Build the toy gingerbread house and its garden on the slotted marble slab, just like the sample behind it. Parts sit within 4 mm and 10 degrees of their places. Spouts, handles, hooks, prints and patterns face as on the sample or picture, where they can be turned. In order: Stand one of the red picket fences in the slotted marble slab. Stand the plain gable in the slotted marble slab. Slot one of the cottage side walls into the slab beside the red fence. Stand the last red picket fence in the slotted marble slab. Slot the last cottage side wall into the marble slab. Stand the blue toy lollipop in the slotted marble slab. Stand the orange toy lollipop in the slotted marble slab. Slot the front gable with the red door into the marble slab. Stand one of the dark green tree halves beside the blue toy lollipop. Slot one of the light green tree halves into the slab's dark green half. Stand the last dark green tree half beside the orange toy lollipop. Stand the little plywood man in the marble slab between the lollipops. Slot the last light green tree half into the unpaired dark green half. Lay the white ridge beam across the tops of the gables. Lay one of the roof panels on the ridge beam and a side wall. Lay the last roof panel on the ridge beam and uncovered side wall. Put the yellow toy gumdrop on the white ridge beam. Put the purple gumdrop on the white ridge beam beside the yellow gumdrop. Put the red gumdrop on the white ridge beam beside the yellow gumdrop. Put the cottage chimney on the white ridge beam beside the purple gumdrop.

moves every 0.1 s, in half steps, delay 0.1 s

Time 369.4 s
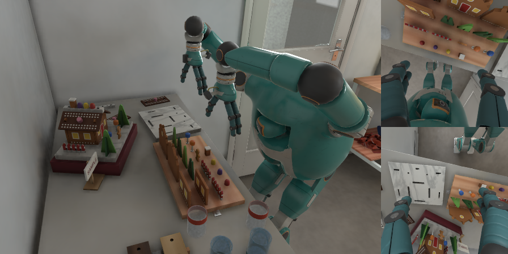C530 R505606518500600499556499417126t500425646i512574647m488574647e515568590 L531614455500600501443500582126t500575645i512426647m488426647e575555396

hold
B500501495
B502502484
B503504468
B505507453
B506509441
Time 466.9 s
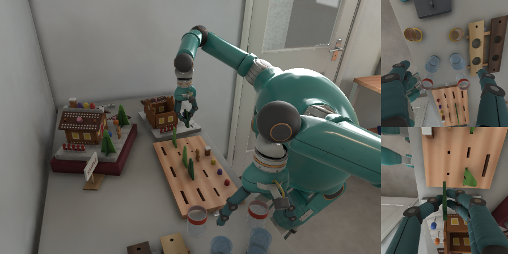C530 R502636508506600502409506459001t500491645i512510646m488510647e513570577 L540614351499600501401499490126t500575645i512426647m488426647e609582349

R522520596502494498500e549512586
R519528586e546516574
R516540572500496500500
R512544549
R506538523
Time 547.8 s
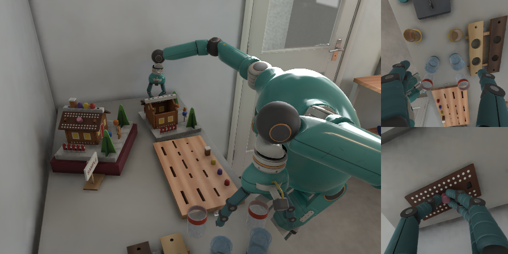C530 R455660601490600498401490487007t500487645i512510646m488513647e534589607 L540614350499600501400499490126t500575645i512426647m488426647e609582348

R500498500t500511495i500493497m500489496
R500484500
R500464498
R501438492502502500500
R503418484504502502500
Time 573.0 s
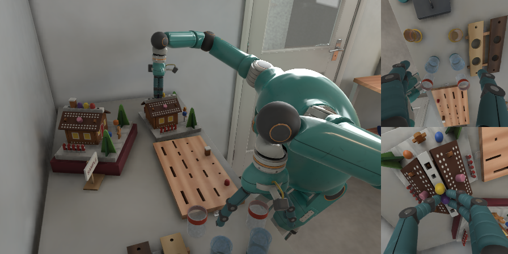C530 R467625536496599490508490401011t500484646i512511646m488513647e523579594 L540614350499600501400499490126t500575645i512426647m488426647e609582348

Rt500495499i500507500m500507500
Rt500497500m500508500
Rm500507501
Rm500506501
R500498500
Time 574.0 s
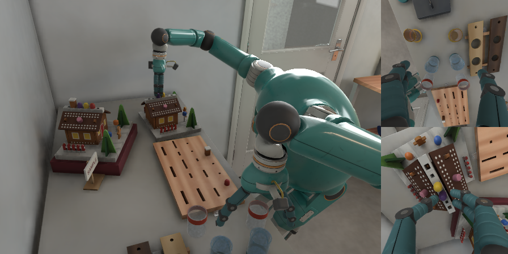C530 R471618531496599490511490401023t500480645i512519646m488521647e522576592 L540614350499600500400499490126t500575645i512426647m488426647e609582348

R558504413500484498500e480488470
R560520407500484498500
R560526409500484498500
R560528409500484498500
R560528409498484498500e468500447
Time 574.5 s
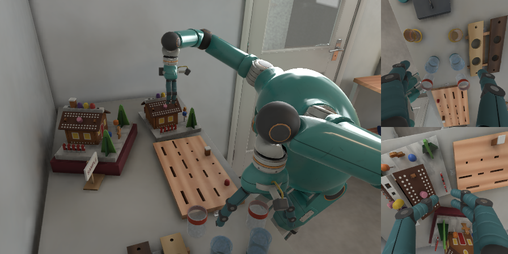C530 R485622509499600491525491403023t500480645i512520647m488520647e515575581 L540614350499600500400500490126t500575645i512426647m488426647e609582348

R558528409498484498500e469498441
R558528409500484498500e468500433
R558528409500484498500e468502425
R558528409500484500500e473500421
R560528409498484500500
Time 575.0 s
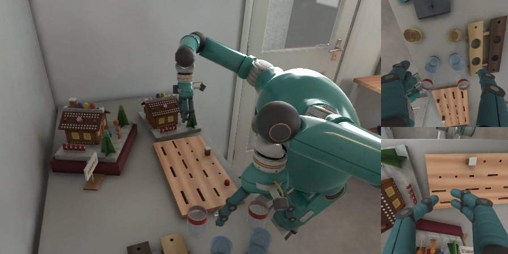C530 R501630484502600491539491408023t500480645i512520647m488520647e506575562 L540614350499600500400499490126t500575645i512426647m488426647e609582348

R560528409498484498500
R558528409500484498500
R558528409500484500500e492504399
R558528411500482500500e498508400
R558530411500484498500e504512400
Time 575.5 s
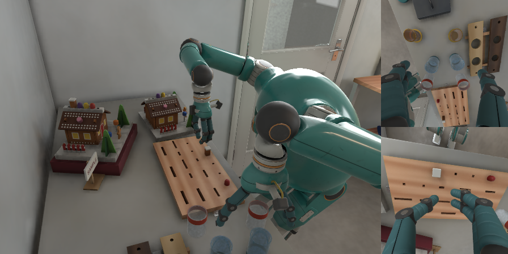C530 R518637460503600492552491415023t500480645i512520647m488520647e503577536 L540614350499600500400500490126t500575645i512426647m488426647e609582348

R560530409498484498500e511516399
R558530411498484500500e519516399
R553532416500484500500e522518408
R548534426500486500500e525522418
R534530449498490500500e519518445
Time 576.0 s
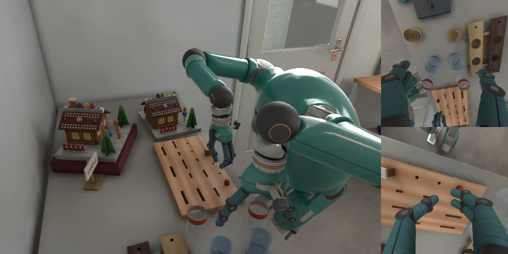C530 R533646436506600493564491424023t500480645i512520647m488520647e508582509 L540614350499600500400499490126t500575645i512426647m488426647e609582348

R518528471
R507516489
R500506498500500500500
hold
hold
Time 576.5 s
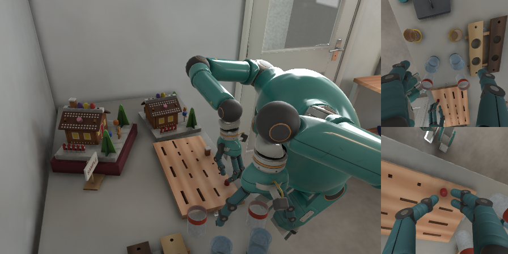C530 R537651430506600493567491426023t500480645i512520647m488520647e510584505 L540614350499600501400499490126t500575645i512426647m488426647e609582348

hold
R500514500
R500528502
R500534502
R500528500
R500516500
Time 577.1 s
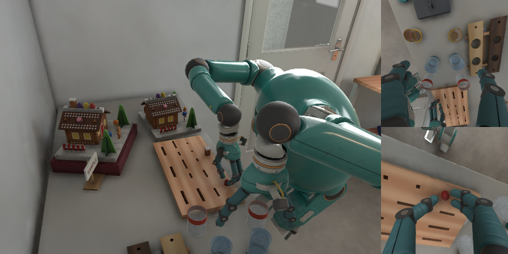C530 R537656431506600493567491426023t500480645i512520647m488520647e509588505 L540614350499600501400499490126t500575645i512426647m488426647e609582348

Rt500499500
R500504500500500498500t500504501i500494500m500495500
hold
Ri500494500m500495500
Rt500505500i500494500m500494500
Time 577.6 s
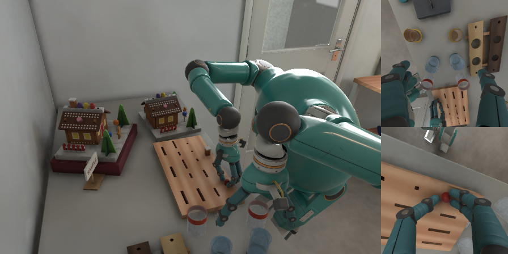C530 R537657431506600493567491426016t500482646i512515647m488516647e509588505 L540614351499600501400499490126t500575645i512426647m488426647e609582348

Rt500506500i500494500m500494500
Rt500506500i500494500m500494500
Rt500502499i500497499m500498499
Rt500506497i500495497m500495497
Rt500510495i500492496m500492496
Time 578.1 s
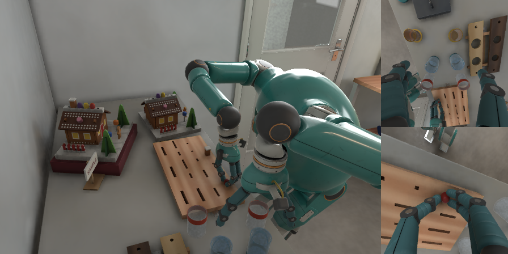C530 R537657431506600493567491426009t500486645i512511647m488512647e509588505 L540614350499600501400499490126t500575645i512426647m488426647e609582348

Rt500511495i500491496
R502498500m500492497
R502486500
R493472509
R481464531500498500500
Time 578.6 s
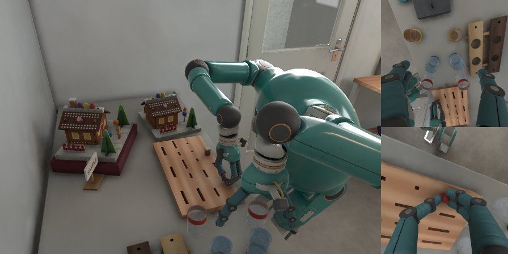C530 R536653432507600493567490426007t500487645i512510647m488512646e509587506 L540614350499600501400499490126t500575645i512426647m488426647e609582348

R471462554e481474557
R462462573500498500500e477470576
R457464585500498500500
R454468588500496500500
R452466590
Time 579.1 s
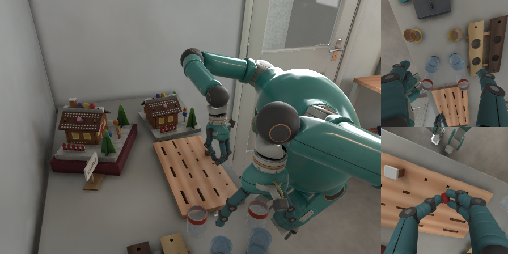C530 R525643453506600492569490428007t500487645i512510647m488512646e503581527 L540614350499600501400499490126t500575645i512426647m488426647e609582348

R452470590502498500500
R452470588502498498500e500490596
R454470588502496498500e506490595
R452470588e514486596
R452470588500498500500
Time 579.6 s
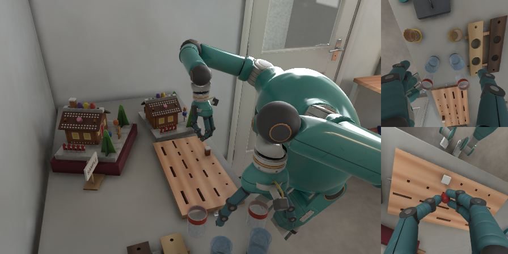C530 R512635477507600493570490430007t500487645i512510647m488512646e503578554 L540615350500600501400500490126t500575645i512426647m488426647e609582348

R454470588500498500500
R452466588500496502500
R452472588502496500500
R452470588
R452470588500498500500e537492565
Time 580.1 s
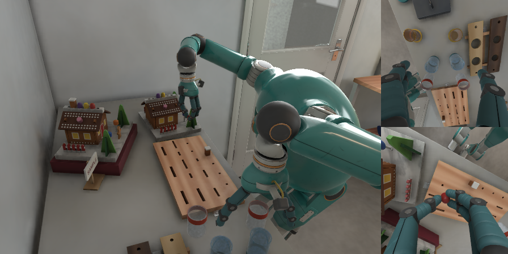C530 R499627501507599493572490432007t500487645i512510647m488512646e511578576 L540614350499600501400499490126t500575645i512426647m488426647e609582348

R452470588
R452470588502498500500
R452472590502496500500
R452474588
R452476590500498500500
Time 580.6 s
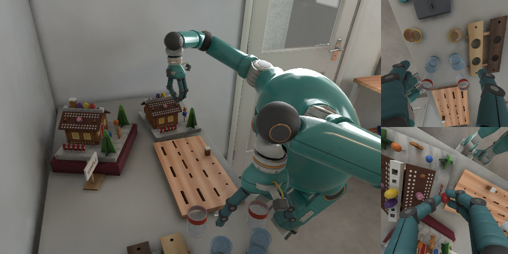C530 R487620523507599493574490433007t500487645i512510647m488512646e520578591 L540614350499600501400499490126t500575645i512426647m488426647e609582348

R455484586500496500500e528498530
R457496581e524496524
R467510561502498502500e515506517
R483522535e509510513
R493522513
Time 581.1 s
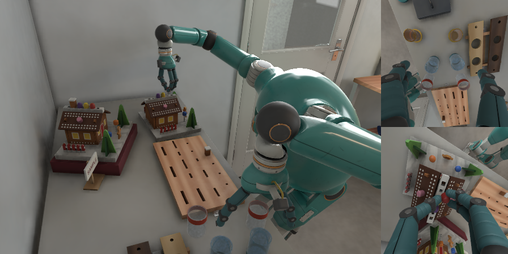C530 R477620542507599493575490435007t500487645i512510647m488512646e526579597 L540614350499600501400499490126t500575645i512426647m488426647e609582348

hold
hold
hold
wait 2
Ri500493497m500491496
hold
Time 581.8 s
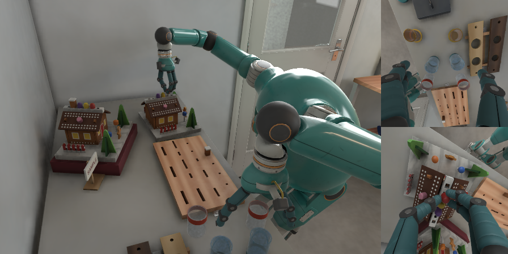C530 R477621542506600493575490435007t500487645i512510646m488512646e526579597 L540614350499600501400499490126t500575645i512426647m488426647e609582348

hold
R502504500500500502500
R502510500
R500514500500500502500
R500518500
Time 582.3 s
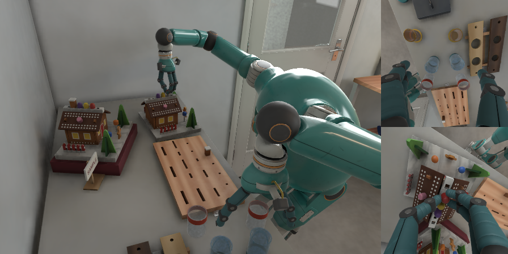C530 R477623542505600493576492435007t500487645i512510646m488512646e526580598 L540614350499600501400499490126t500575645i512426647m488426647e609582348

R500518502
R500518500
R500514500
hold
hold
Rt500505499i500496499m500496499
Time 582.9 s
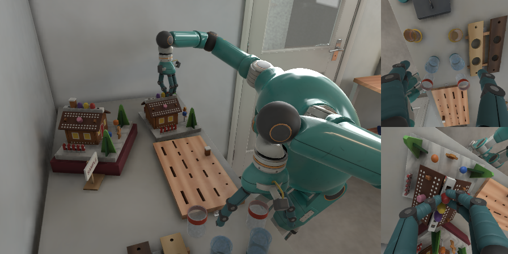C530 R477625542505600493576492435009t500485645i512510646m488512646e527580598 L540614350499600501400499490126t500575645i512426647m488426647e609582348

Rt500499500i500499500m500499500
Rt500498500i500501500m500501500
Rt500497500i500503500m500503500
Rt500497500i500505500m500504500
Rt500496500i500509501m500505500
Rt500496500i500511501m500505500
Rt500498500i500512502
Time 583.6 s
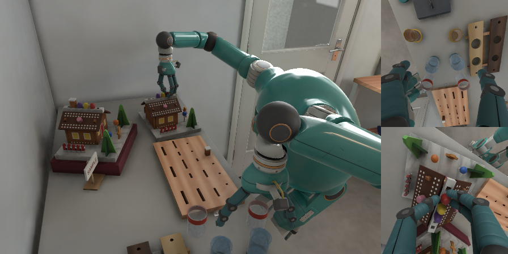C530 R477626542505600493576491435019t500480645i512515644m488518646e527581599 L540614350499600501400499490126t500575645i512426647m488426647e609582348

Ri500511502
R500504500i500510503
R500496500i500509503
R500482500i500508503
R505464488500502500500t500496500i500507501m500503500
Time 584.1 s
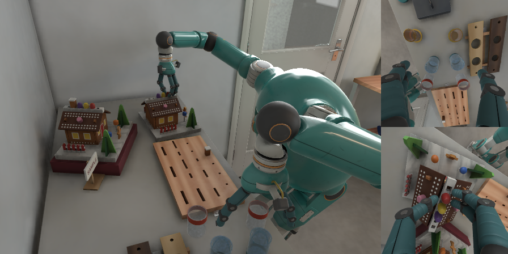C530 R477623542505600493575491435026t500480645i512526648m488520646e526580598 L540614350499600501400499490126t500575645i512426647m488426647e609582348

R516452471500506500500i500500499
R532466449500512500500i500497499
R546498428500516500500
R553524416500518500500e484494481
R555534414498518500500e480496476
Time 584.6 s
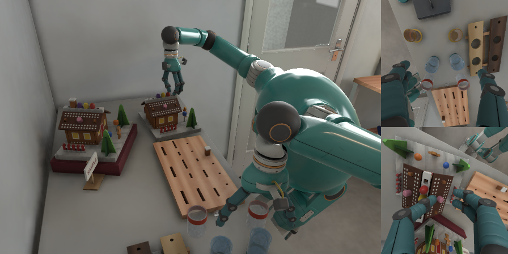C530 R488621525504600492566492426030t500476645i512524647m488522646e523578594 L540614350499600501400499490126t500575645i512426647m488426647e609582348

R555534414498518500500e474498470
R555536414500518498500e467498459
R555536414500518498500
R555536414498518500500
R553536414498518500500
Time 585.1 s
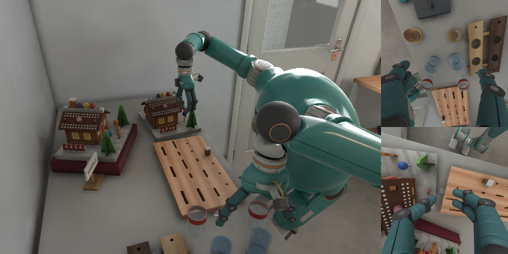C530 R503631501503600492553492416030t500476645i512523647m488522646e514577582 L540614350499600500400499490126t500575645i512426647m488426647e609582348

R553536414498518498500e462502429
R553536414498518498500e465500421
R555536414500520500500e467500419
R553536420500518500500e471504413
R548538428498516500500e479504418
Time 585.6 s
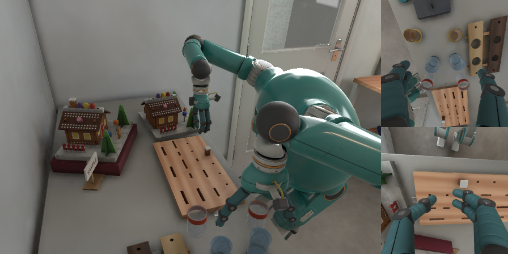C530 R518641479502600492538492408030t500476645i512523647m488522646e505578560 L540614350499600500400499490126t500575645i512426647m488426647e609582348

R535536445498512500500e485508437
R521534466498508500500
R509526485
R502510496
hold
